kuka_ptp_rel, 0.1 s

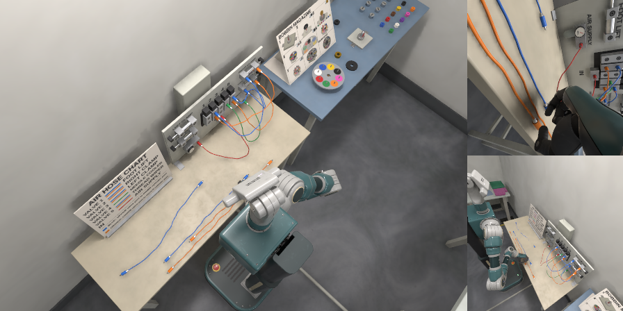R joints -24 43 -49 124 -44 -88 55, 226 -233 24, 0 -60 -80, 100 -1 0, 9, tips 17 30 106, 18 64 108, 6 43 74, -10 40 66, -21 39 59. Torso joints 783. Base. Camera -30 269 1702, 23 -31 -92, -73 -68 4

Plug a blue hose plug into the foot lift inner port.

PTP_REL {A1 0.08, A2 -0.27, A3 -0.11, A4 -1.61, A5 -0.66, A6 0.53, A7 0.63}
GRIP(8.7)
